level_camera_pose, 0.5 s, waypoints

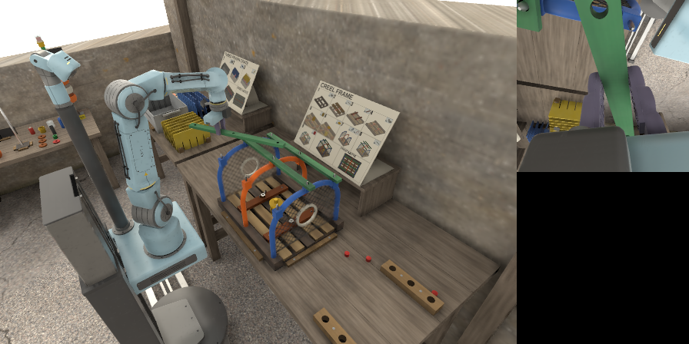R -187 579 1079, -1 100 1, -49 0 -87, 23. Base. Camera 950, -5 60 80, 100 8 0
R453645520499600501451500413023 B500500500

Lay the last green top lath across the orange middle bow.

R465648492500600500422500437000
